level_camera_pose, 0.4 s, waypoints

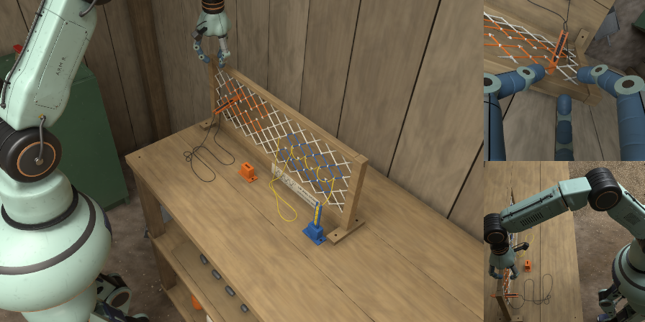R -84 631 1129, -1 100 5, -53 -5 85, 38, tips 0 -33 145, 21 12 146, -21 12 146. Base. Camera 1742, -1 68 74, 100 1 0
R479658532499600505447495585038t500500500i500500500m500500500 B500500500

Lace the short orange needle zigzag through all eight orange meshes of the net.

R493659542500600501400500510039t500498501i499499499
